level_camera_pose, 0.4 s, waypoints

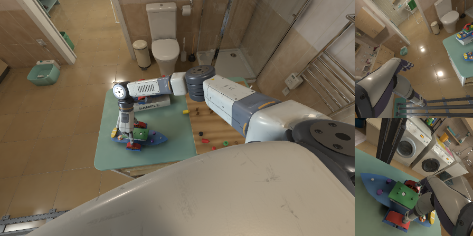R -215 628 278, 0 100 0, -10 0 -100, 68, tips 15 -9 124, 15 104 124, 6 43 74, -10 40 66, -22 39 60. L -578 175 1, 0 100 0, 39 0 -92, 96, tips 15 12 123, 21 -106 124, 4 -106 125, -13 -107 122, -28 -104 102. Base. Head -23 60. Camera 706, 0 87 50, 100 0 0
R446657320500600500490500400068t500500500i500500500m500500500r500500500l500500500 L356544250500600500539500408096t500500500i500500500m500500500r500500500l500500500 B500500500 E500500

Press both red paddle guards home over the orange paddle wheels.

R446655320500600500490500401066t500499500i500502500 E501500
